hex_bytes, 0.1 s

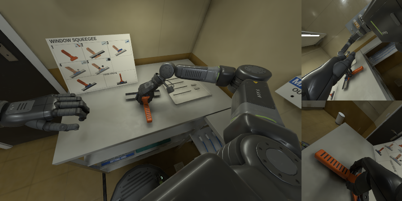R -2 462 367, 0 100 1, -97 0 -23, 24, tips 16 29 124, 23 66 125, 6 69 125, -10 41 58, -21 40 52. L -211 302 144, 44 88 16, -82 47 -32, 0, tips 64 -95 80, 23 -80 105, 5 -84 111, -13 -78 106, -32 -69 91. Base. Head -29 44. Camera 1288, 5 77 63, 100 -6 0

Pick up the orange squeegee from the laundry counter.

80683078D8127E7803E988007E780D80080080080080D8018018097EC8008008007FB7778557EE7F2829FFF800800800800800800800800800800800800800800800800800800800800
